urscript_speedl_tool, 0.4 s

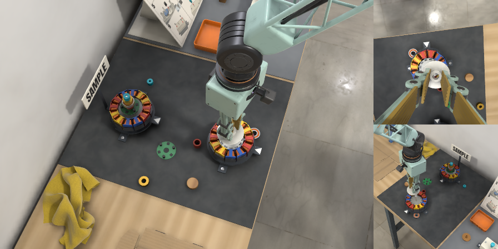R 65 975 481, -1 100 -1, -57 -2 -82, 26. Camera 1131, -4 89 45, 100 5 0

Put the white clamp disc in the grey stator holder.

speedl(in_tool([-0.008, -0.034, 0.000, 0.01, 0.00, 0.00]), a=5)
rq_move(231)
